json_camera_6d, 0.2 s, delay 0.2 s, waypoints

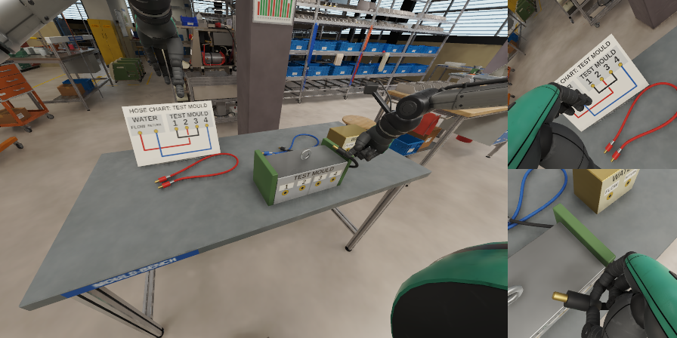R 291 -37 544, -56 63 54, 61 -12 78, 1, tips 15 35 106, 19 56 108, 6 46 63, -10 43 55, -22 42 51. L -179 -200 406, -4 78 62, 34 59 -73, 96, tips 15 12 123, 21 -106 124, 4 -106 125, -13 -107 122, -28 -104 102. Base. Camera 1312, 4 -78 -62
{"right": {"position": [0.291, -0.037, 0.544], "rotation": [-0.556, -0.768, 0.319, 0.613, -0.120, 0.781], "gripper": 0.001, "thumb": [0.015, 0.035, 0.106], "index": [0.019, 0.056, 0.108], "middle": [0.006, 0.046, 0.063], "ring": [-0.010, 0.043, 0.055], "little": [-0.022, 0.042, 0.051]}, "left": {"position": [-0.179, -0.200, 0.406], "rotation": [0.938, -0.184, 0.294, 0.345, 0.594, -0.727], "gripper": 0.096, "thumb": [0.015, 0.012, 0.123], "index": [0.021, -0.106, 0.124], "middle": [0.004, -0.106, 0.125], "ring": [-0.013, -0.107, 0.122], "little": [-0.028, -0.104, 0.102]}, "base": [0.000, 0.000, 0.000]}

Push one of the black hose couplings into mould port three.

{"right": {"position": [0.274, -0.011, 0.516], "rotation": [-0.296, -0.800, 0.521, 0.565, 0.293, 0.771], "gripper": 0.000, "thumb": [0.020, 0.053, 0.096], "index": [0.022, 0.039, 0.097], "middle": [0.006, 0.045, 0.063], "ring": [-0.010, 0.043, 0.056], "little": [-0.021, 0.041, 0.052]}, "left": {"position": [-0.179, -0.200, 0.406], "rotation": [0.938, -0.183, 0.295, 0.345, 0.594, -0.727], "gripper": 0.096, "thumb": [0.015, 0.012, 0.123], "index": [0.021, -0.106, 0.124], "middle": [0.004, -0.106, 0.125], "ring": [-0.013, -0.107, 0.122], "little": [-0.028, -0.104, 0.102]}, "base": [0.000, 0.000, -0.001]}
